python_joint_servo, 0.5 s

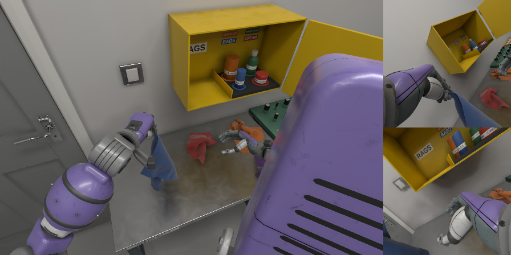R joints 34 18 19 119 59 -69 45, 528 -210 207, 33 86 -40, 93 -36 0, 59, tips 15 10 124, 21 84 125, 4 84 125, -12 85 122. L joints 89 40 -40 122 50 -70 32, 548 55 352, 42 -27 -87, -73 47 -50, 0, tips 13 -45 125, 22 -52 126, 4 -45 125, -13 -47 122. Torso joints 429. Base. Camera 89 118 824, 65 -28 -70, -38 -92 2
right.servo_j([0.587, 0.318, 0.327, 2.070, 1.022, -1.202, 0.783])
right.gripper.move(0.059)
right.move_thumb(0.015, 0.010, 0.124)
right.move_index(0.021, 0.084, 0.125)
right.move_middle(0.004, 0.084, 0.125)
right.move_ring(-0.012, 0.085, 0.122)
left.servo_j([1.551, 0.700, -0.700, 2.125, 0.867, -1.228, 0.554])
left.gripper.move(0.000)
left.move_thumb(0.013, -0.045, 0.125)
left.move_index(0.022, -0.052, 0.126)
left.move_middle(0.004, -0.045, 0.125)
left.move_ring(-0.013, -0.047, 0.122)
torso.move(0.429)
base.move(0.000, 0.000, 0.000)

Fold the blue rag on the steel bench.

right.servo_j([0.763, 0.266, 0.112, 2.179, 0.758, -1.347, 1.012])
right.gripper.move(0.060)
right.move_thumb(0.015, 0.009, 0.124)
left.servo_j([1.500, 0.790, -0.638, 2.001, 1.277, -1.034, 0.121])
left.move_thumb(0.020, -0.086, 0.101)
left.move_index(0.018, -0.025, 0.112)
left.move_middle(0.006, -0.035, 0.118)
left.move_ring(-0.013, -0.048, 0.122)
